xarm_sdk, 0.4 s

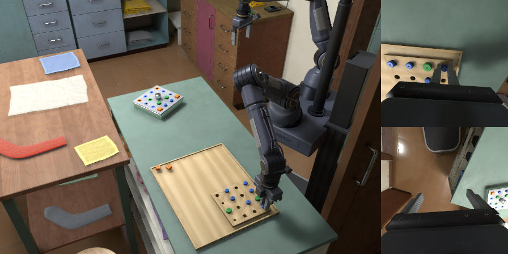R 445 -1 309, 0 0 -100, 0 100 0, 110. L -139 603 35, 0 0 -100, -93 36 0, 15. Base. Camera -536 1451 1157, 52 -57 -64, -74 -67 -1
right.set_servo_cartesian([445.3, -1.0, 309.0, -179.9, -0.1, -180.0])
right.set_gripper_position(850)
left.set_servo_cartesian([-138.8, 603.2, 34.9, -179.9, -0.2, -111.0])
left.set_gripper_position(114)
base.move(0.0, 0.0, 0.0)

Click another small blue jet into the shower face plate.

right.set_servo_cartesian([445.3, -1.1, 309.0, -180.0, -0.1, -180.0])
left.set_servo_cartesian([-138.6, 603.1, 46.9, -179.9, -0.1, -111.0])
left.set_gripper_position(3)
